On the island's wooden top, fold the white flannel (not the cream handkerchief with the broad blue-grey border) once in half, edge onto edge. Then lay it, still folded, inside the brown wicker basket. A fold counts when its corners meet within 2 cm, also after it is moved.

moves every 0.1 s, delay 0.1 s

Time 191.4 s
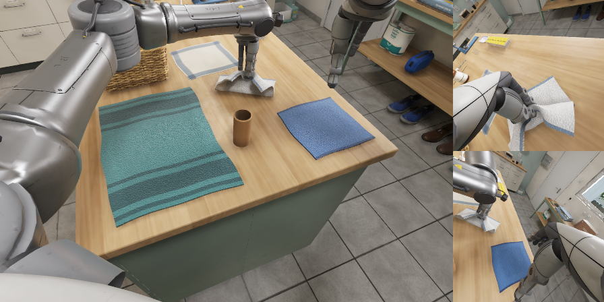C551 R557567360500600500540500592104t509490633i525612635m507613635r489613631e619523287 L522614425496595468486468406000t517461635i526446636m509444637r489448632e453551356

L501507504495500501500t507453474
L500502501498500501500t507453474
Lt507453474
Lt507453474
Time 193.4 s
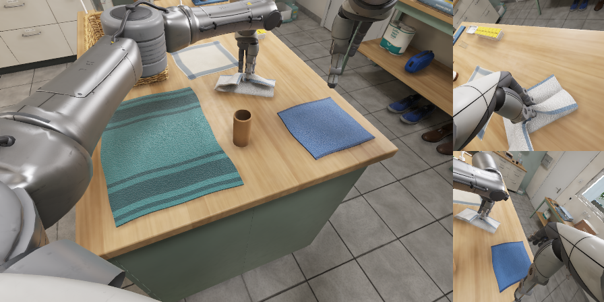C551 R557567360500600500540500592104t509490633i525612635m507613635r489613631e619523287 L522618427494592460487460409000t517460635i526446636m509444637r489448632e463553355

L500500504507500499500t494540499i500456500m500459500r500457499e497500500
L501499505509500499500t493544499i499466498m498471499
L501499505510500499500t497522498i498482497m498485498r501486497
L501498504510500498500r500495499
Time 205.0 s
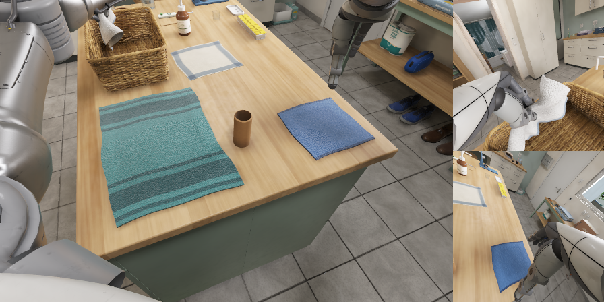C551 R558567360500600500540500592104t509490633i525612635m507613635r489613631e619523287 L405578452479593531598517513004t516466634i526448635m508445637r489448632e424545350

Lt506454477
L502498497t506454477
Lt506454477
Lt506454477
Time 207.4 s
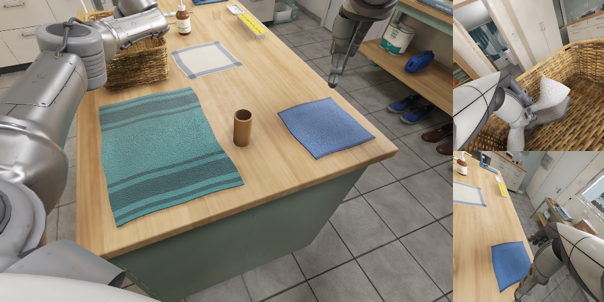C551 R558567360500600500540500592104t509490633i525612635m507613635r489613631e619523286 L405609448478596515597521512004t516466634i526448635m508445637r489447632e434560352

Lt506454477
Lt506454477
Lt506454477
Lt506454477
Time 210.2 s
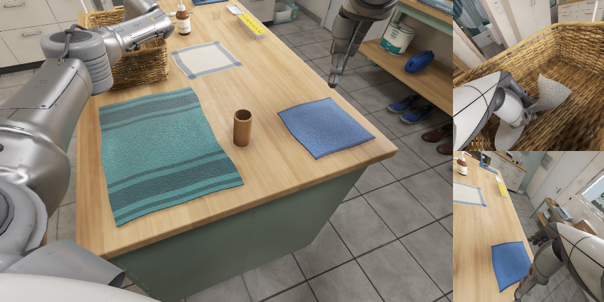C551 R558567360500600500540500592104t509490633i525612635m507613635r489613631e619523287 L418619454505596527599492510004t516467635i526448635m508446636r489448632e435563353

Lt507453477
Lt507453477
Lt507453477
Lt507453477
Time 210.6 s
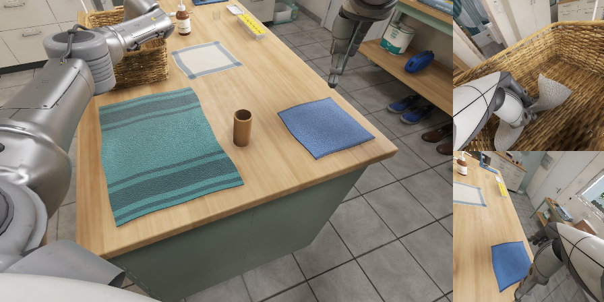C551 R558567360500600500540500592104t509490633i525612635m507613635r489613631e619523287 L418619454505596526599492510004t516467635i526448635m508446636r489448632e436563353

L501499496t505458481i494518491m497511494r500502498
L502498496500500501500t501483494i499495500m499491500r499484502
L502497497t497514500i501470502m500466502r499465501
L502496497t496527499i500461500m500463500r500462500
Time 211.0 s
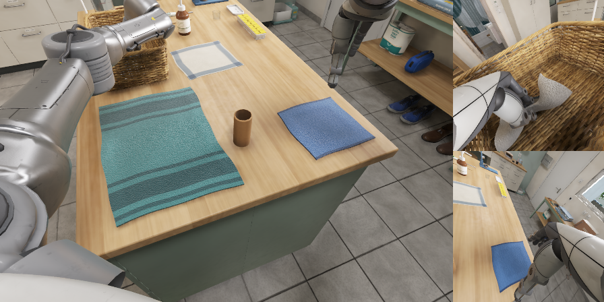C551 R558567360500600500540500592104t509490633i525612635m507613635r489613631e619523287 L419619454505596526599492510006t516466634i525445636m506443636r489444632e436563353

L502496496t495532499i499470498m499470498r500470498
L503496496t497517499i498483498m499480496r501481497
L502495496t499504500i499495499m499488497r500489497
L503494497m500499500
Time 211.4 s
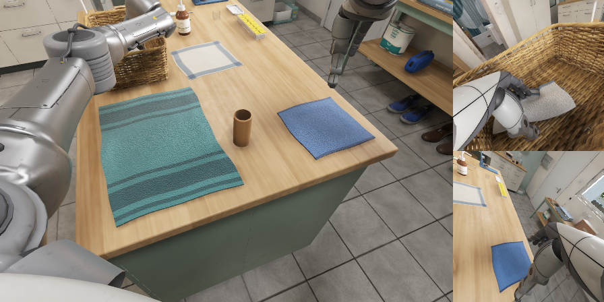C551 R557567360500600500540500592104t509490633i525612635m507613635r489613631e619523287 L420618454504596526599493510073t511494633i525407635m506403635r489403631e436562353

L503493497m500505501r500504501
L504491497t500499500m501506502r500507502
L502487496500500501500
L501482495e501490502
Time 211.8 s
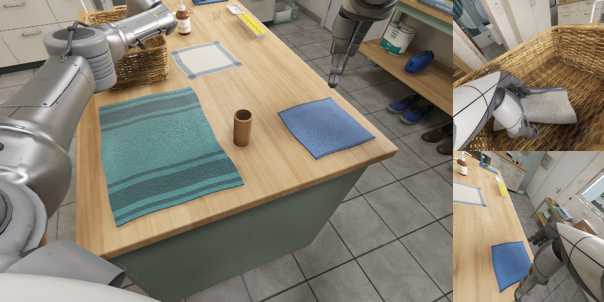C551 R558567360500600500540500592104t509490633i525612635m507613635r489613631e619523286 L421616454504596526599493510073t511493634i524406635m506403635r489402631e437561353

L500478495499501502500m500501500
L499474495499503502500
L500476495499503502500
L500482496
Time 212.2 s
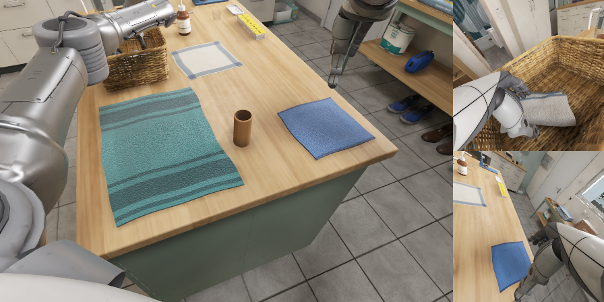C551 R558567360500600500540500592104t509490633i525612635m507613635r489613631e619523286 L421609454502597525600495509072t511493634i524406635m507405635r489405631e434557353

L500489497499500501500
hold
hold
hold
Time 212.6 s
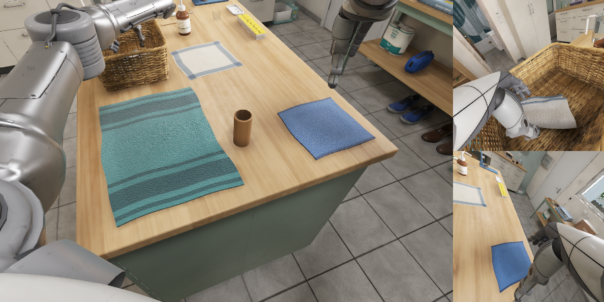C551 R558567360500600500540500592104t509490633i525612635m507613635r489613631e619523287 L420604453501597524600497508072t511493634i524405635m507405635r489405631e434554353

hold
hold
L501498496500503500500
L500498495500506501500
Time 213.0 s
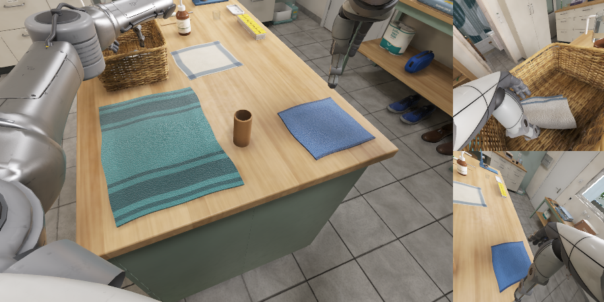C551 R558567360500600500540500592104t509490633i525612635m507613635r489613631e619523287 L420604453501597524600497508072t511493634i524405635m507405635r489405631e434554353

L498497495500510501500
L498498495499514502500
L499497495499517502500
L499497495499519502500
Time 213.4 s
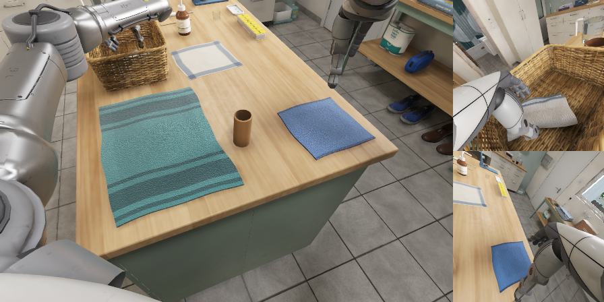C551 R558567360500600500540500592104t509490633i525612635m507613635r489613631e619523286 L420603452503597523600499494072t511493634i524405635m507405635r489405631e425554350

L498496495499520502500
L498496495499520503500e478494491
L498496495499520503500e480493492
L498496496499520502500
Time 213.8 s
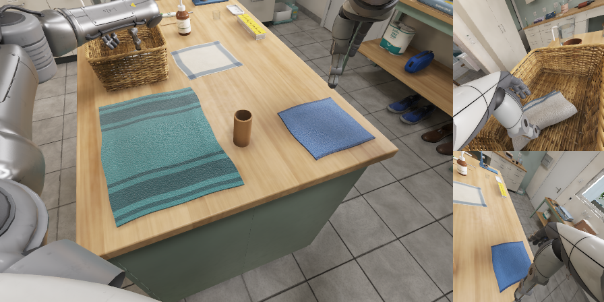C551 R558567360500600500540500592104t509490633i525612635m507613635r489613631e620523287 L419603451505598520595502468072t511493634i524405635m507405635r489405631e413552346

L498497496498520502500
L498497496498520502500
L498496495499520502500
L498496495500520502500
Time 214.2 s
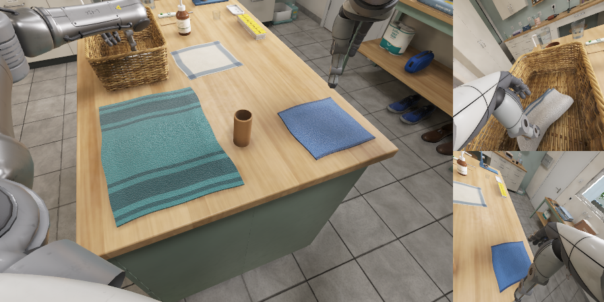C551 R558567360500600500540500592104t509490633i525612635m507613635r489613631e620523287 L418602450506599516581504442072t511493634i524405635m507405635r489405631e405549341

L498496495499520503500
L498496496499520503500
L498496496499519503500
L498497496499519502500
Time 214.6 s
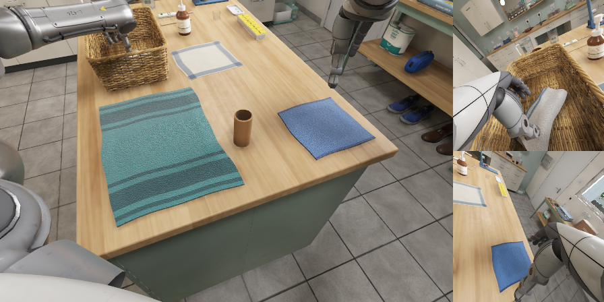C551 R558567360500600500540500592104t509490633i525612635m507613635r489613631e620523287 L418601449506599513564506424072t511493634i524405635m507405635r489405631e398547337

L498496496499520502500e493493494
L498496496499520502500
L498496496499519503500
L499497495499519503500
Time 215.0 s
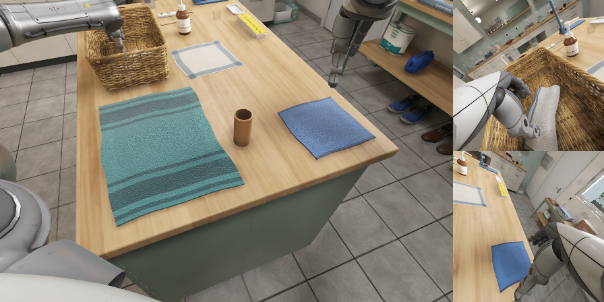C551 R558566360500600500540500592104t509490633i525612635m507613635r489613631e620523287 L416600448506599509537507407072t511493634i524405635m507405635r489405631e394544333

L498497495499520502500
L498496496499520502500
L498496496499520503500
L499496496499520503500
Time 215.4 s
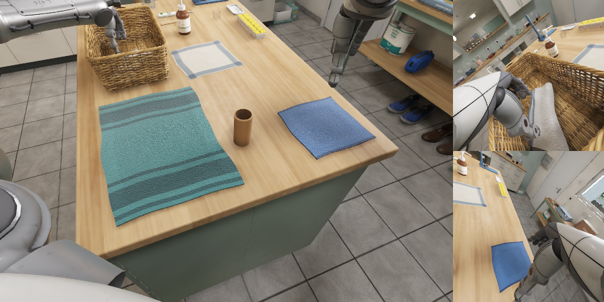C551 R558566360500600500540500592104t509490633i525612635m507613635r489613631e620523287 L415599446504600506510506401072t511493634i524405635m507405635r489405631e392542331

L499496496499518502500
L499496496499516502500
L500497496499512502500
L500498497499508502500
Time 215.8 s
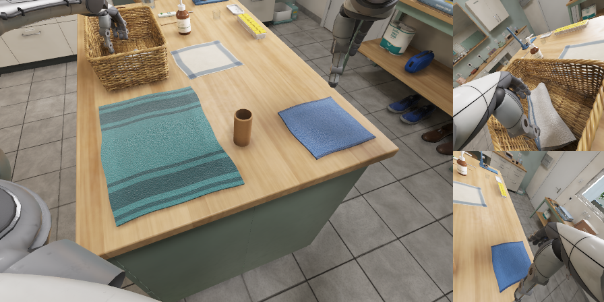C551 R558566360500600500540500592104t509490633i525612635m507613635r489613631e620523287 L415598445502600504486505401072t511493634i524405635m507405635r489405631e391541331

L500498498500504501500
hold
hold
hold
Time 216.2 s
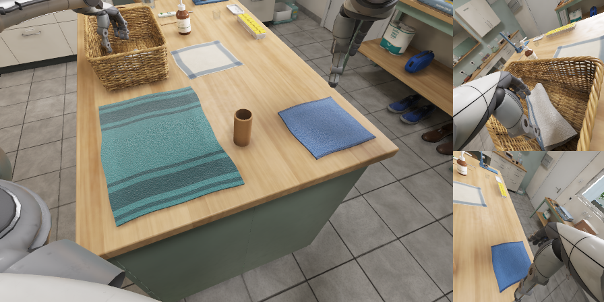C551 R558566360500600500540500592104t509490633i525612635m507613635r489613631e620523286 L414598445501600503476504403072t511493634i524405635m507405635r489405631e392541331

hold
hold
L500499499
hold
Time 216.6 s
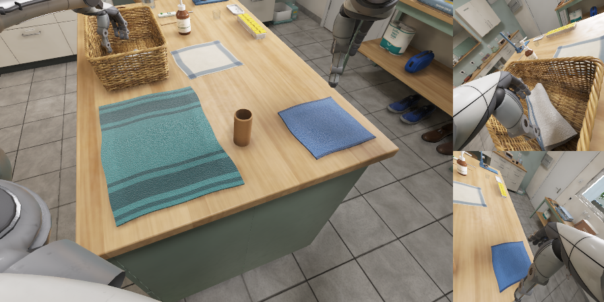C551 R558566360500600500540500592104t509490633i525612635m507613635r489613631e620523287 L414598445501600503476504403072t511493634i524405635m507405635r489405631e392541331

L501498499
hold
hold
L505502502499499500500
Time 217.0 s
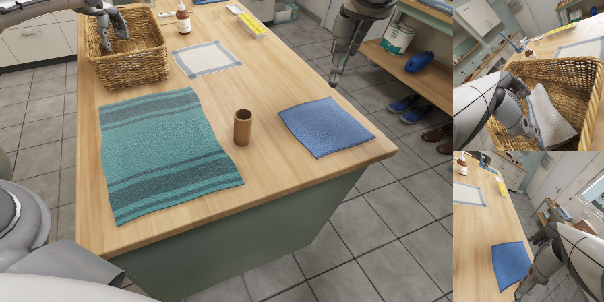C551 R558566360500600500540500592104t509490633i525612635m507613635r489613631e620523287 L414598445501600503476504403072t511493634i524405635m507405635r489405631e392542332

L510506506
L519512512498497501500
L525517518497496501500
L530520521497496501500e544516531
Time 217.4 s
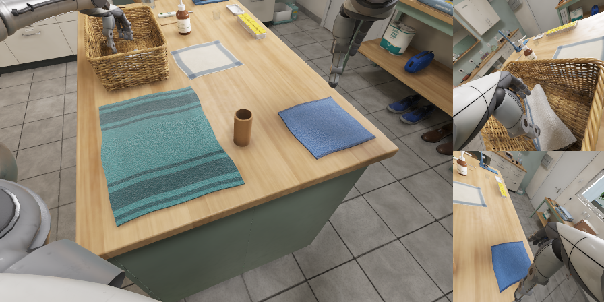C551 R558566360500600500540500592104t509490633i525612635m507613635r489613631e620523287 L417600447501600502477502403072t511493634i524405635m507405635r489405631e396544335

L529521521497496501500
L523518515498496501500
L516518508
L507515503500499501500
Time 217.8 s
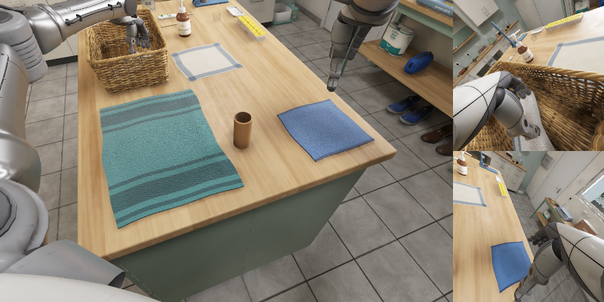C551 R558569360500600500540500592104t509490633i525612635m507613635r489613631e620524287 L429612456500600496484496401072t511493634i524405635m507405635r489405631e412552345

L501514500
L495510500
L492507500
L490505500
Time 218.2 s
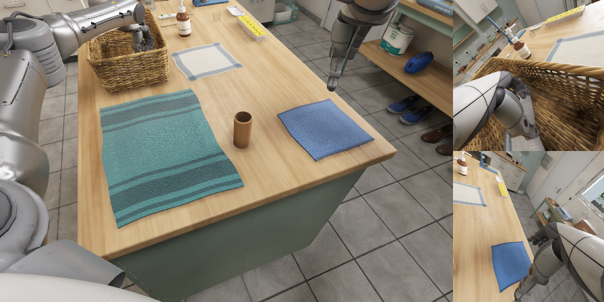C551 R558568360500600500540500592104t509490633i525612635m507613635r489613631e620524287 L430618458500600496484496401072t511493634i524405635m507405635r489405631e417556347

L491505499
L493505499
L495504499
L498502498
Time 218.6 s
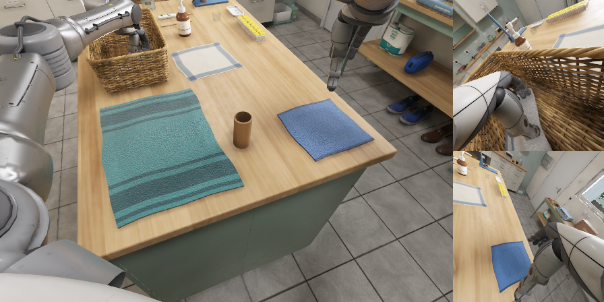C551 R558568360500600500540500592104t509490633i525612635m507613635r489613631e620524287 L426621459500600496484496401072t511493634i524405635m507405635r489405631e420558348

L500500497
hold
hold
L501493497
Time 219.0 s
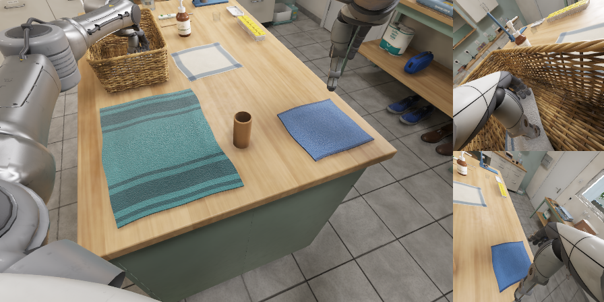C551 R558568360500600500540500592104t509490633i525612635m507613635r489613631e620524287 L425622460500600496485496401071t511493634i524405635m507406635r489405631e421559349

L500485497
L499474494
L497467490501500500500
L489464482502501499500
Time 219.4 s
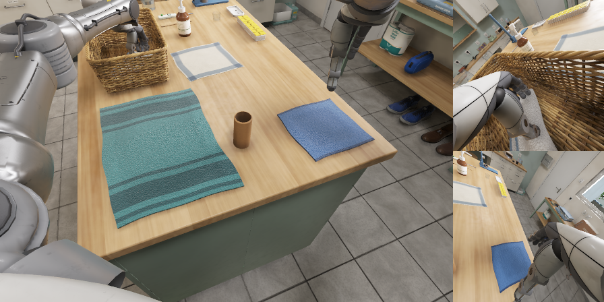C551 R558568360500600500540500592104t509490633i525612635m507613635r489613631e620524287 L424618460499600496485496401071t511493634i524405635m507405635r489405631e419556348

L482467474503502499500
L478469469504503499500
L479472470504503499500
L484478477
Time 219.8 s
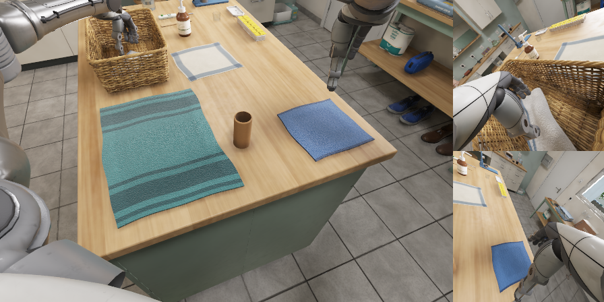C551 R558568360500600500540500592104t509490633i525612635m507613635r489613631e620524287 L418604451499600501482501402072t511493634i524405635m507405635r489405631e400548338

L490486485501502499500
L497493492
hold
hold
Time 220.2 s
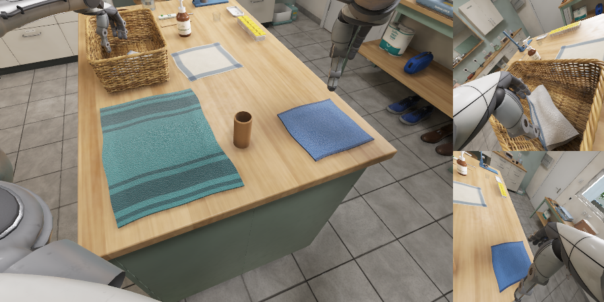C551 R558568360500600500540500592104t509490633i525612635m507613635r489613631e620524287 L413598445500600503480503402072t511493634i524405635m507405635r489405631e391543331

hold
L500491498500498500500t500502500i500498500m500498500r500499500
L501483498500495500500t499505500i500495500m500495500r500495500
L505471499500490500500t499508500i500492500m500492500r500492500
